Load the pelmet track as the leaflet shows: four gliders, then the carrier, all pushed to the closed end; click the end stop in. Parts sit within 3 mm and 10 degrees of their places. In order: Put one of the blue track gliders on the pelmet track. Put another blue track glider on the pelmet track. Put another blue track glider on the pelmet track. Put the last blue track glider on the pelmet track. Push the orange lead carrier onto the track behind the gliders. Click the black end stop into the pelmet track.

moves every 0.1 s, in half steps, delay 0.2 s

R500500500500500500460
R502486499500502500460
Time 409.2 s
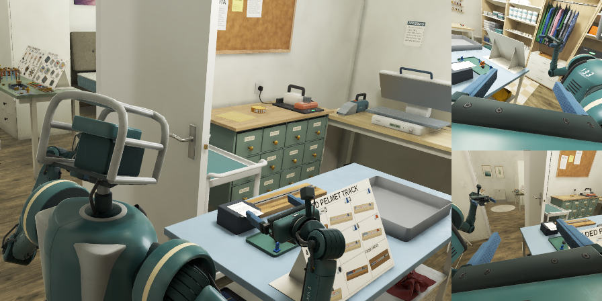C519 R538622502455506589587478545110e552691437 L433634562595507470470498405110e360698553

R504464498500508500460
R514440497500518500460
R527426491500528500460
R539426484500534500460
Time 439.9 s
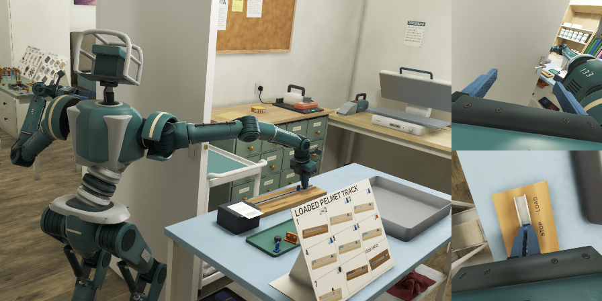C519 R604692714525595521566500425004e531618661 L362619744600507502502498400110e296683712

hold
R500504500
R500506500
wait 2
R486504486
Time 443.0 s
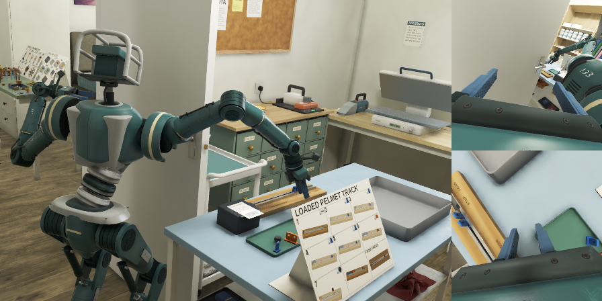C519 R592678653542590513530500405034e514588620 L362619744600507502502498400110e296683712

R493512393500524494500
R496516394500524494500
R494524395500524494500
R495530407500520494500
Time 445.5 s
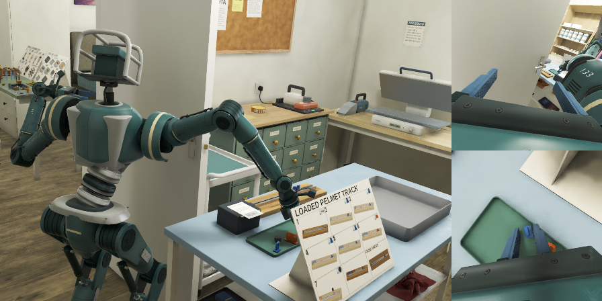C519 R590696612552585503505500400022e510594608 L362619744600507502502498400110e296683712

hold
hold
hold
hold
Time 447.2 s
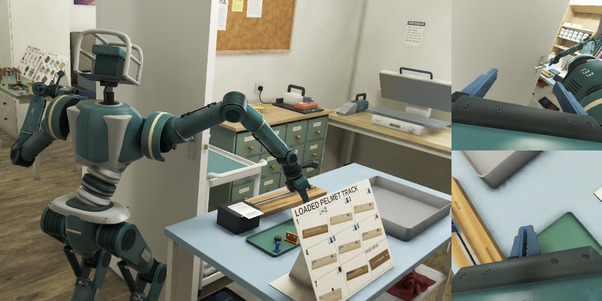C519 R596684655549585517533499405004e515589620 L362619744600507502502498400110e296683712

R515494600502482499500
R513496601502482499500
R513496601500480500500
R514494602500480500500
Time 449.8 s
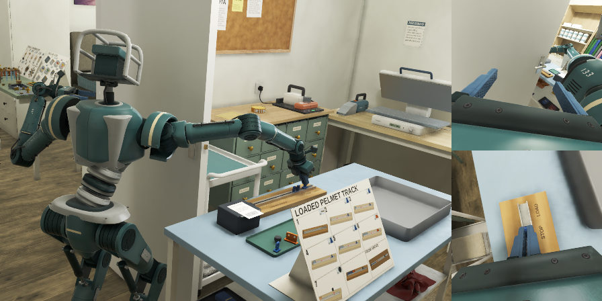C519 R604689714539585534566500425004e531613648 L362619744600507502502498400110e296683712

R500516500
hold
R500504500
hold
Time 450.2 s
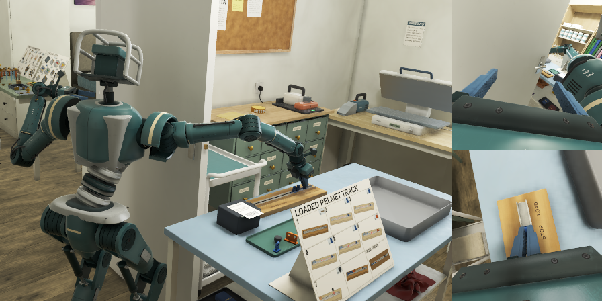C519 R605691714539585534566500425004e531614649 L362619744600507502502498400110e296683712

hold
R487502488
R472502475
R463502468
R461502468
R471504477
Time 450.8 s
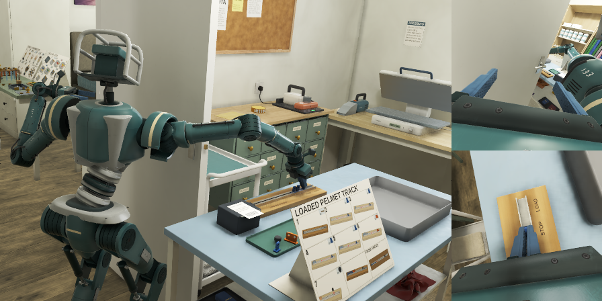C519 R602691712540585535566500425004e531613645 L362619744600507502502498400110e296683712

R484504487499500503512
R493504494
hold
hold
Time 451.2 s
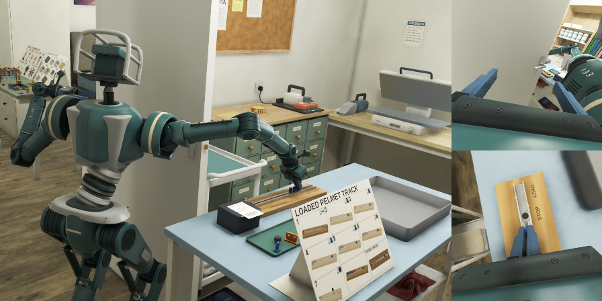C519 R596691707539585535566500425008e529610638 L362619744600507502502498400110e296683712

hold
hold
R500476500500502500518
R500456496500504500500
R495458478500516500500
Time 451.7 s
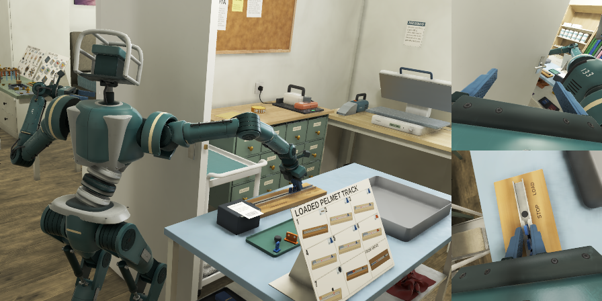C519 R596692706539585534566500425016e529610638 L362619744600507502502498400110e296683712

R491478456498530501500
R490486444498538501500
R489490442498540501500
R488494440498540501500
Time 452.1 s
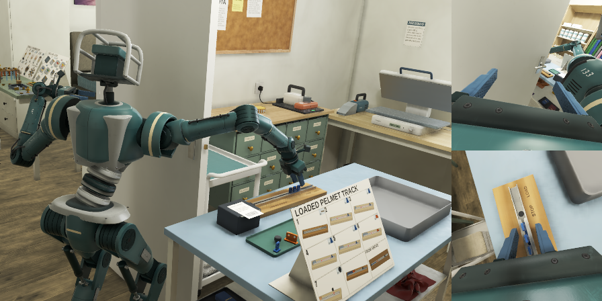C519 R595684702543586529556500417034e526601638 L362619744600507502502498400110e296683712

R489496442499538503500
R489496442499538503500
R487496443499540503500
R487498441498540501500
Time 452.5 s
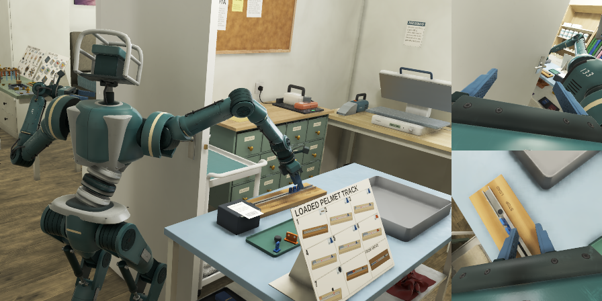C519 R592683689548586516531500405034e521589642 L362619744600507502502498400110e296683712

R487498441498538501500
R485498443499538503500
R485498443501538502500
R485498441499538503500
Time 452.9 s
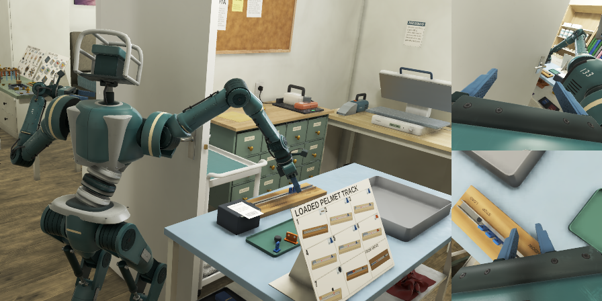C519 R590682677550587501503500400034e517582648 L362619744600507502502498400110e296683712

R485498441499538503500
R484500444501538502500e493494494
R484500444500538500500e497496486
R485498443500538500500e498496490
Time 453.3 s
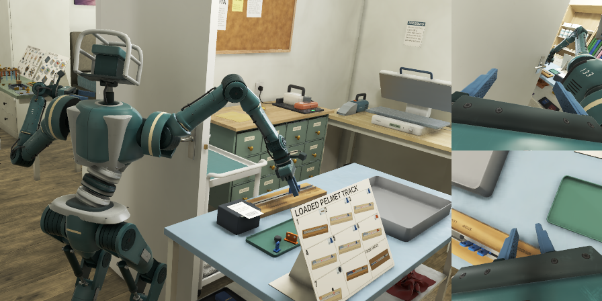C519 R587682665547588488474500403034e514579650 L362619744600507502502498400110e296683712

R485500443499538503500e497496497
R484500444499538503500
R484500444501538502500
R482500445501538502500
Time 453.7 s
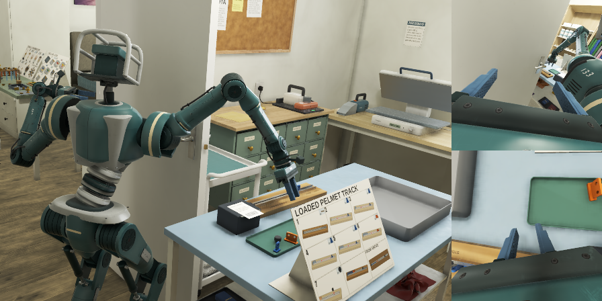C519 R583682652541588476448500414034e513578648 L362619744600507502502498400110e296683712

R481500443501538502500
R484500444501538502500
R482500445500540500500
R482502445500540500500
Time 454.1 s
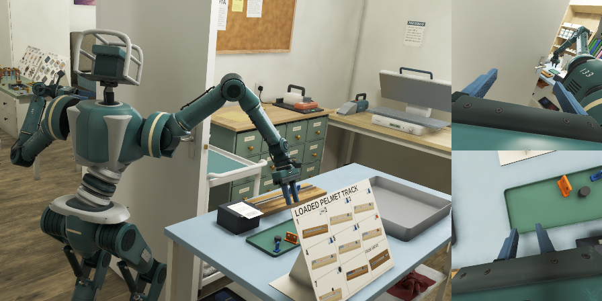C519 R579682640531589466427500432034e513578647 L362619744600507502502498400110e296683712

R483502447501538502500
R483502447503538501500
R483502447502538499500
R481502447500538500500
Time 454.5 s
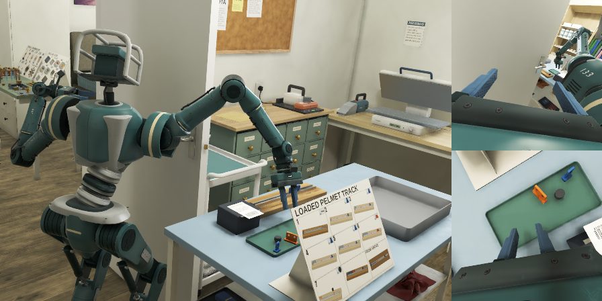C519 R576682629520589459410500456034e513579645 L362619744600507502502498400110e296683712

R481502447501538502500
R483504447501538502500
R483504447500538500500
R481504447502538499500
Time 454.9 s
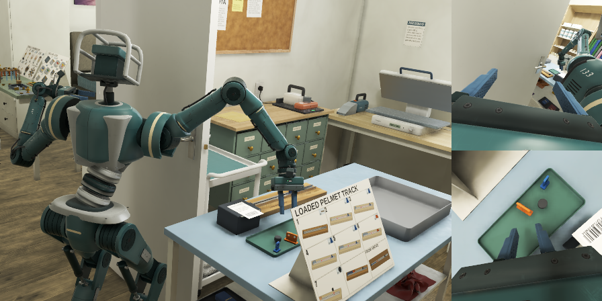C519 R572682617508590457402500483034e514580641 L362619744600507502502498400110e296683712

R481504449502538499500
R483504448500538500500
R481504449500538500500
R481506449502538499500
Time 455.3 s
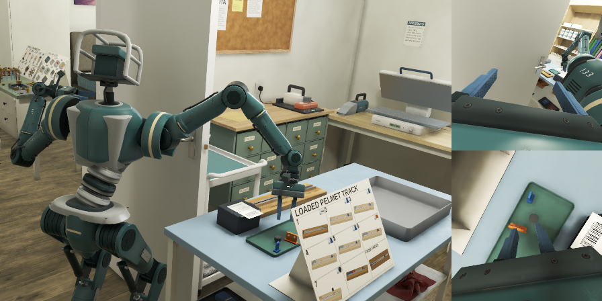C519 R568683606496591458401500511034e516583637 L362619744600507502502498400110e296683712

R481506449502538499500
R484510450500538500500
R485512452500536500500
R487514462500530500500
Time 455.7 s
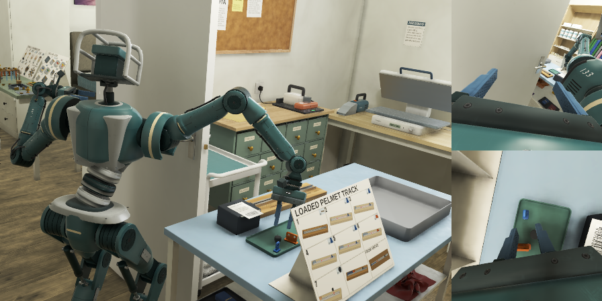C519 R564684595484591462408500539034e518587632 L362619744600507502502498400110e296683712

R490514476500522500500
R495510489500512500500
hold
R499500498
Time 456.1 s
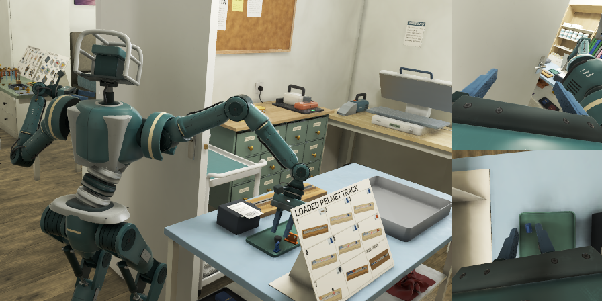C519 R561687587476591467419500558034e520592629 L362619744600507502502498400110e296683712

R500500500500500500500
R500500500500500500492
R501508502
R499518503500502500500
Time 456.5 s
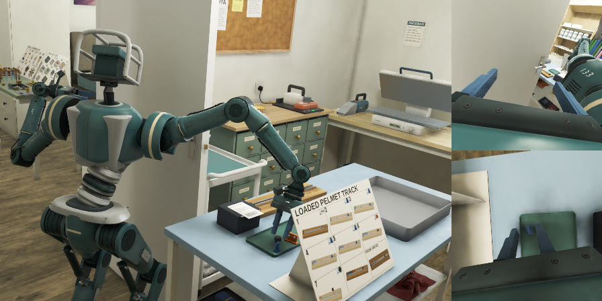C519 R561688586475591467420500560033e520592628 L362619744600507502502498400110e296683712

R500530500
R500536500
R500532500
R500524500
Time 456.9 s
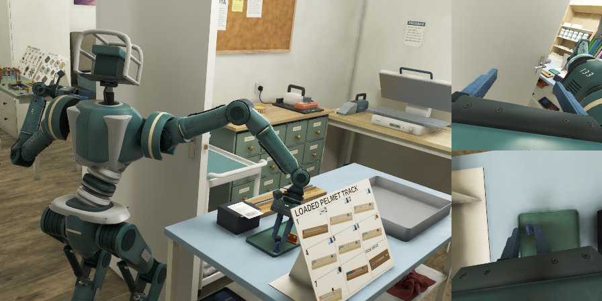C519 R561692587475591468421500561026e521595628 L362619744600507502502498400110e296683712

R500514500
hold
hold
R500498500500500500474
